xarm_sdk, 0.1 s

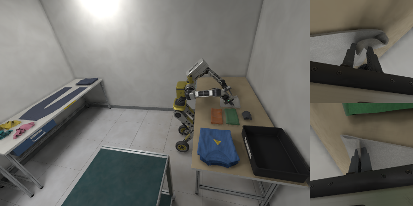R 555 -54 826, 64 10 -76, -77 0 -64, 3. L 556 153 836, 51 -47 -72, 81 0 58, 26. Base. Camera 148 -1687 1913, -29 79 -54, 96 26 -13
right.set_servo_cartesian([554.6, -54.3, 826.4, -139.9, 4.5, -86.3])
right.set_gripper_position(25)
left.set_servo_cartesian([556.4, 153.0, 835.9, 140.8, 22.6, 72.5])
left.set_gripper_position(204)
base.move(0.0, 0.0, 0.0)

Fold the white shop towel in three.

right.set_servo_cartesian([554.6, -54.3, 826.4, -139.8, 4.5, -86.3])
right.set_gripper_position(0)
left.set_servo_cartesian([554.6, 155.0, 848.0, 141.8, 22.8, 72.9])
base.move(-0.1, -0.1, 0.0)
